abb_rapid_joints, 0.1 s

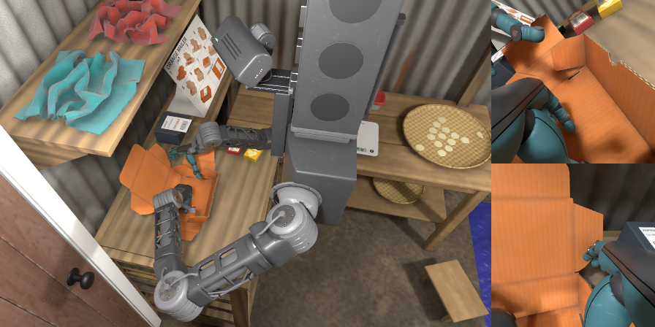R joints 7 13 -29 126 -4 -95 70, 461 -87 112, 8 38 -92, 86 -50 -13, 96, tips 16 -36 107, 21 129 107, 4 130 109, -12 130 105. L joints 64 37 -93 102 83 -42 -30, 430 11 27, 1 -1 -100, -3 100 -1, 25, tips 15 -19 124, 15 -75 125, 7 -44 74, -10 -40 66. Torso joints 746. Base. Camera 65 652 1216, 12 -59 -80, -98 -19 -2
T_ROB_R: MoveAbsJ [6.7,12.8,-29.5,126.3,-3.6,-95.3,70.3], vmax, fine, tool0;
T_ROB_R: g_MoveTo 96.0;
T_ROB_R: Set_thumb [15.5,-35.8,106.8];
T_ROB_R: Set_index [20.8,128.9,107.3];
T_ROB_R: Set_middle [4.2,129.7,108.7];
T_ROB_R: Set_ring [-12.3,130.1,105.0];
T_ROB_L: MoveAbsJ [63.5,37.5,-92.5,102.1,82.8,-42.4,-29.9], vmax, fine, tool0;
T_ROB_L: g_MoveTo 25.3;
T_ROB_L: Set_thumb [15.3,-18.9,124.1];
T_ROB_L: Set_index [14.6,-74.6,125.2];
T_ROB_L: Set_middle [6.5,-43.9,74.2];
T_ROB_L: Set_ring [-9.9,-40.5,66.1];
Set_torso [745.5];
Set_base [0.0,0.0,0.0];

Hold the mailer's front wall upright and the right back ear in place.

T_ROB_R: MoveAbsJ [6.6,12.8,-29.4,126.5,-3.5,-95.4,70.3], vmax, fine, tool0;
T_ROB_R: Set_thumb [15.4,-36.0,106.6];
T_ROB_R: Set_middle [4.1,129.7,108.8];
T_ROB_R: Set_ring [-12.2,130.3,105.0];
T_ROB_L: MoveAbsJ [62.4,37.6,-93.1,101.4,82.6,-41.6,-30.8], vmax, fine, tool0;
T_ROB_L: g_MoveTo 10.4;
T_ROB_L: Set_thumb [14.4,-22.8,124.1];
T_ROB_L: Set_index [15.6,-69.1,125.2];
T_ROB_L: Set_middle [6.5,-44.0,74.2];
T_ROB_L: Set_ring [-9.9,-40.6,66.6];
Set_torso [744.7];
